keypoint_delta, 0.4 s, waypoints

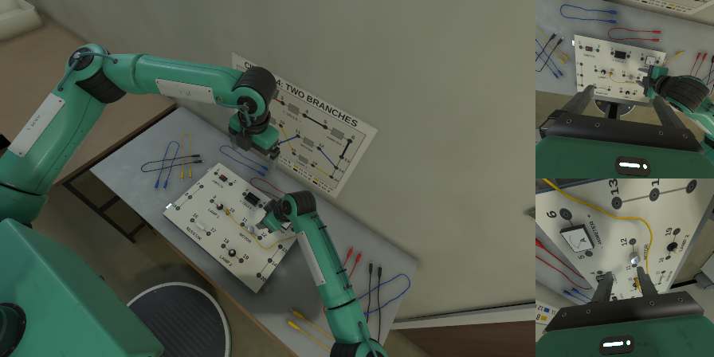R 37 792 335, -40 90 16, -58 -11 -81, 45. L -5 534 402, 0 100 0, 79 0 -61, 110. Base. Camera 898, 5 84 53, 100 -6 0

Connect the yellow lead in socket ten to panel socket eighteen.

R548469505561520447588523442 L499500500501500500501500500 B500500500
